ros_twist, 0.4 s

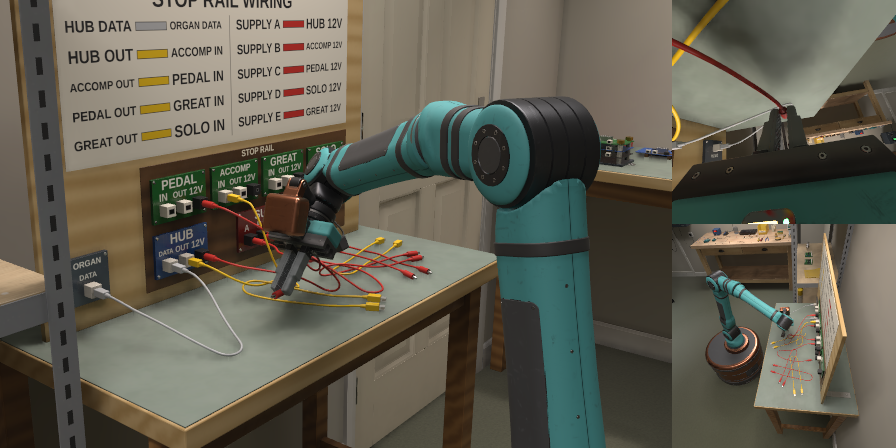R 612 -216 927, 0 71 -71, -100 1 0, 11. Base. Camera -80 788 1374, 49 -83 -27, -86 -51 1

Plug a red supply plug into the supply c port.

twist: {linear: {x: -0.045, y: -0.112, z: 0.049}, angular: {x: 0.00, y: -0.02, z: -0.67}}
gripper: {position: 0.000}
cmd_vel: {linear: {x: 0.000, y: 0.000}, angular: {z: 0.000}}
